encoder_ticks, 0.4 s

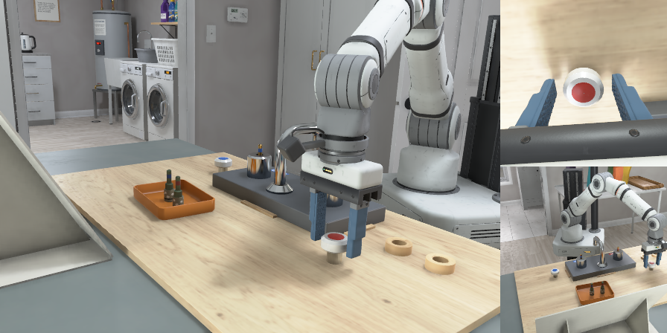R joints -46 43 74 0 64 22, 505 466 846, -1 0 -100, 41 -91 0, 60. Torso joints 359. Camera 765 1055 1117, -21 -94 -26, -98 21 3
1522,2532,2886,2051,2781,2297,60,359

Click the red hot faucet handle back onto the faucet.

1522,2535,2889,2051,2775,2303,20,359
